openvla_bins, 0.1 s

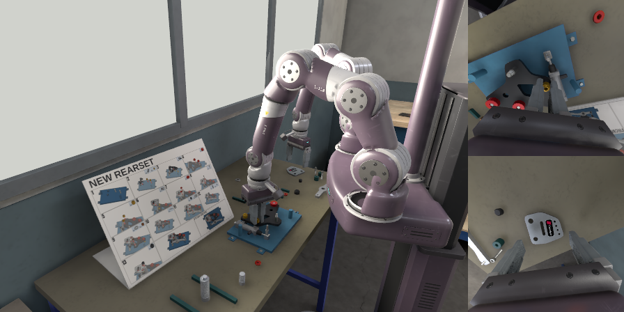R 294 23 1406, -1 92 39, -60 -31 73, 89. L 75 202 978, -1 92 40, -91 16 -39, 15. Base. Camera 623, 0 -92 -39

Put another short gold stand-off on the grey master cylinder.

128 128 128 128 128 128 240 128 128 128 128 128 128 67 128 128 128
